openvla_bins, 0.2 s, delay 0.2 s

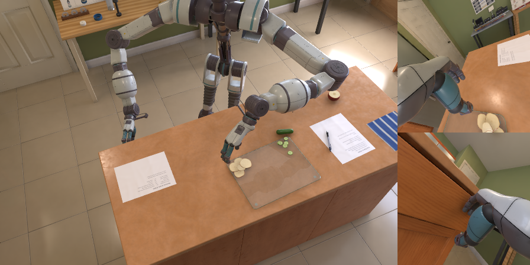R -422 83 2048, 0 100 5, -8 5 -100, 76, tips 21 11 153, 30 107 154, 6 106 155. L 153 93 1550, -6 71 70, 60 -54 59, 75, tips 21 -10 153, 30 -106 155, 6 -106 155. Base. Camera 1681, -5 -60 -79

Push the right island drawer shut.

130 133 125 128 128 128 164 128 128 128 128 128 128 128 128 128 128 128 128 128 128 128 161 128 128 128 128 128 128 128 128 128 128 128 128
